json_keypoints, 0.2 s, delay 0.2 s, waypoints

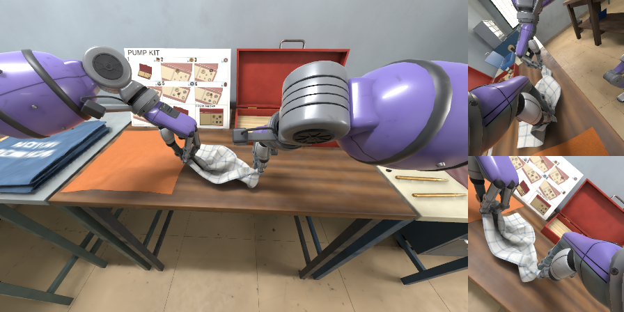R 486 -46 882, 0 0 -100, 99 15 0, 0, tips 14 41 125, 24 50 126, 7 49 125, -10 43 56. L 511 146 882, 0 0 -100, -4 100 0, 0, tips 15 -40 125, 25 -48 125, 5 -50 125, -10 -43 56. Base. Head 3 41. Camera 212 4 1152, 75 4 -66, 5 -100 0
{"right": {"points": [485.9, -45.0, 1002.2, 476.6, -47.0, 882.1, 496.4, -44.0, 882.2], "thumb": [13.8, 41.0, 125.1], "index": [24.2, 49.9, 125.6], "middle": [6.5, 48.6, 124.7], "ring": [-9.9, 42.8, 55.6]}, "left": {"points": [510.7, 146.2, 1001.9, 510.3, 156.2, 881.9, 511.1, 136.3, 881.9], "thumb": [14.7, -40.4, 124.9], "index": [25.0, -47.7, 124.9], "middle": [4.7, -50.0, 125.2], "ring": [-10.4, -42.9, 55.5]}, "base": [0.0, 0.0, 0.000], "head": [0.052, 0.721]}

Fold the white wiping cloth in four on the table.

{"right": {"points": [485.0, -44.4, 1006.7, 476.6, -46.2, 886.6, 496.4, -43.2, 886.8], "thumb": [17.0, 61.3, 117.5], "index": [20.7, 39.3, 121.7], "middle": [5.7, 41.9, 121.1], "ring": [-9.9, 42.3, 55.9]}, "left": {"points": [510.9, 145.5, 1005.6, 510.5, 156.3, 885.6, 511.4, 136.3, 885.5], "thumb": [17.3, -61.2, 116.6], "index": [21.1, -39.1, 121.3], "middle": [4.9, -41.3, 120.3], "ring": [-10.3, -41.7, 57.0]}, "base": [0.6, -0.3, 0.000]}
